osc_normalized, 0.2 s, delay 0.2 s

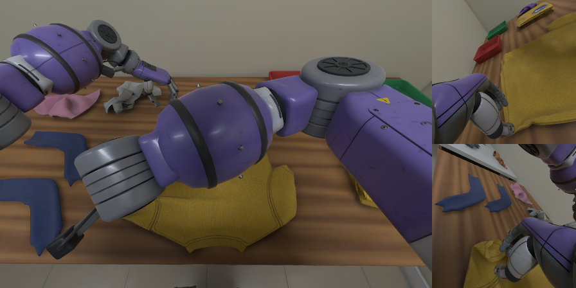R 331 181 78, 0 -1 -100, 69 72 -1, 26, tips 15 26 124, 21 67 125, 4 67 125, -13 68 122. L 655 177 74, 0 0 -100, -29 96 0, 33, tips 15 -23 125, 21 -71 126, 4 -71 125, -13 -72 122. Base. Head 0 52. Camera 186 0 435, 62 0 -78, 0 -100 0

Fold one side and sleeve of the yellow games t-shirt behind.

[-0.001, 0.028, -0.041, 0.000, 0.002, -0.062, 0.46, 0.000, 0.000, 0.000, 0.000, 0.000, 0.000, 0.000, 0.000, 0.000, 0.000, 0.000, 0.000, 0.023, -0.016, -0.044, 0.000, 0.000, 0.000, 0.31, 0.000, 0.000, 0.000, 0.000, 0.000, 0.000, 0.000, 0.000, 0.000, 0.000, 0.000, 0.000, 0.000, 0.000, 0.000, 0.000, 0.000]
